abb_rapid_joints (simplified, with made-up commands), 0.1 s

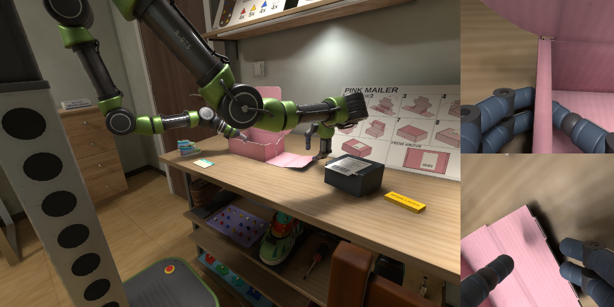R joints 26 29 59 62 -92 86, 634 -328 836, 14 35 -93, -35 -86 -38, 39, tips 0 -29 145, 12 28 147, -12 27 147. L joints -17 3 86 37 -40 70, 633 47 817, 77 6 -63, 3 -100 -6, 4, tips 0 14 143, 12 -8 145, -12 -7 145. Torso joints 634. Base. Camera -88 -705 1147, 60 72 -36, 74 -66 -9
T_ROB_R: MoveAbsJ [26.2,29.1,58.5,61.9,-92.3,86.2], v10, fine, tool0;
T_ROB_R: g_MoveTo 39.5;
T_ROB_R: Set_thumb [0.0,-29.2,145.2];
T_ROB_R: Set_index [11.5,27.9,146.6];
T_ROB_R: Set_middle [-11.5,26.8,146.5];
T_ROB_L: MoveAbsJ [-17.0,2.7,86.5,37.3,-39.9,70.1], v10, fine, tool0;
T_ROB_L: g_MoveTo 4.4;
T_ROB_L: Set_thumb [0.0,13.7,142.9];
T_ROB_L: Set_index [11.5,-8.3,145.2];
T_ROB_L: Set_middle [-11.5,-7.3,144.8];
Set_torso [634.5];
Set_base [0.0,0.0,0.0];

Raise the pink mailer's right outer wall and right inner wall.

T_ROB_R: MoveAbsJ [26.0,30.1,52.8,61.4,-88.8,82.3], v300, fine, tool0;
T_ROB_R: g_MoveTo 39.7;
T_ROB_R: Set_thumb [0.0,-28.5,145.7];
T_ROB_R: Set_index [11.5,27.8,146.9];
T_ROB_R: Set_middle [-11.5,27.6,146.6];
T_ROB_L: MoveAbsJ [-17.7,2.7,83.2,38.3,-35.4,67.2], v150, fine, tool0;
T_ROB_L: g_MoveTo 0.0;
T_ROB_L: Set_thumb [0.0,3.6,138.9];
T_ROB_L: Set_index [11.5,0.4,141.9];
T_ROB_L: Set_middle [-11.5,0.4,142.0];
Set_torso [633.3];
